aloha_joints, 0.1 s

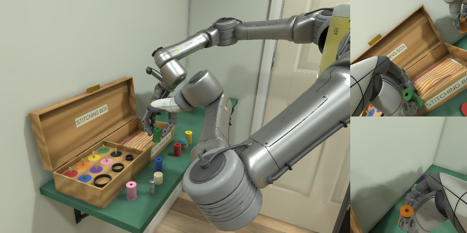R joints 79 35 -84 82 -137 98 -24, 718 -162 114, 48 1 -88, 14 -99 7, 21, tips 16 33 134, 25 70 135, 6 70 135, -11 66 132. L joints 40 44 -63 128 8 -85 76, 584 110 125, 22 -3 -98, -97 11 -22, 21, tips 16 -32 134, 25 -68 135, 6 -70 135, -12 -64 132. Torso joints 741. Base. Camera 296 808 498, 29 -87 -39, -95 -32 3
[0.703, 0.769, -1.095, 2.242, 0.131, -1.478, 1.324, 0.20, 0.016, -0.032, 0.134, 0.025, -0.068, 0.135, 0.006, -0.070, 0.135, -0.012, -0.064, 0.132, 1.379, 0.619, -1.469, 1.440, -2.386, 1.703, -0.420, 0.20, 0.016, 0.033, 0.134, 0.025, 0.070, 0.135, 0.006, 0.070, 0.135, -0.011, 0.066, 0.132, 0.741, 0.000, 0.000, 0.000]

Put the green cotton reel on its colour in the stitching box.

[0.731, 0.788, -1.066, 2.175, 0.184, -1.408, 1.297, 0.06, 0.016, -0.039, 0.133, 0.024, -0.065, 0.134, 0.006, -0.067, 0.134, -0.012, -0.064, 0.132, 1.391, 0.657, -1.480, 1.535, -2.387, 1.702, -0.431, 0.06, 0.015, 0.043, 0.131, 0.024, 0.064, 0.133, 0.006, 0.067, 0.134, -0.011, 0.066, 0.132, 0.742, 0.000, 0.000, 0.000]
